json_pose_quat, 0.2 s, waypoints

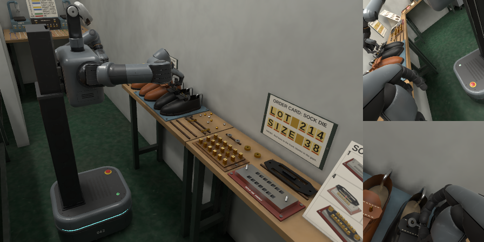R 564 -51 880, -5 9 -99, 99 -12 -6, 0, tips 17 33 108, 25 55 109, 6 44 65, -13 42 58. L 250 441 876, 2 0 -100, -21 98 0, 45, tips 17 -4 124, 27 -88 125, 6 -44 75, -13 -40 66. Base. Camera -140 -1425 1485, 42 77 -48, 88 -47 3
{"right": {"position": [0.564, -0.051, 0.880], "rotation": [0.051, -0.748, -0.661, -0.009], "gripper": 0.000, "thumb": [0.017, 0.033, 0.108], "index": [0.025, 0.055, 0.109], "middle": [0.006, 0.044, 0.065], "ring": [-0.013, 0.042, 0.058]}, "left": {"position": [0.250, 0.441, 0.876], "rotation": [0.009, -0.104, 0.995, -0.001], "gripper": 0.045, "thumb": [0.017, -0.004, 0.124], "index": [0.027, -0.088, 0.125], "middle": [0.006, -0.044, 0.075], "ring": [-0.013, -0.040, 0.066]}, "base": [0.000, 0.000, 0.000]}

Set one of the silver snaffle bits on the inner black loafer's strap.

{"right": {"position": [0.565, -0.051, 0.876], "thumb": [0.019, 0.037, 0.106], "index": [0.024, 0.052, 0.107], "ring": [-0.013, 0.041, 0.059]}, "left": {"middle": [0.006, -0.044, 0.074], "ring": [-0.013, -0.040, 0.067]}}
